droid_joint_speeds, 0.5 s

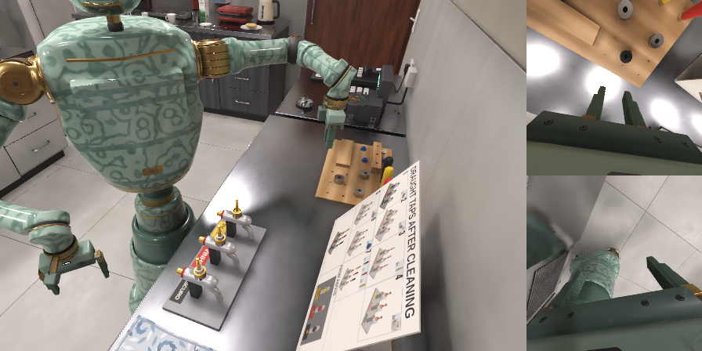R joints 18 47 -45 116 77 -109 84, 327 -249 822, 0 0 -100, 0 -100 0, 110. L joints 107 103 -102 113 124 -112 110, 300 527 1055, 0 0 -100, 89 -45 0, 31. Torso joints 391. Base. Camera 959 -31 1561, -71 35 -61, 43 90 2

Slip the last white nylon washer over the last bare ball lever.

[0.00, 0.00, 0.00, 0.00, 0.00, 0.00, 0.00, 0.00, 0.08, 0.19, -0.12, -0.35, -0.12, 0.09, -0.49, 0.72, 0.000, 0.000, 0.000, 0.000]
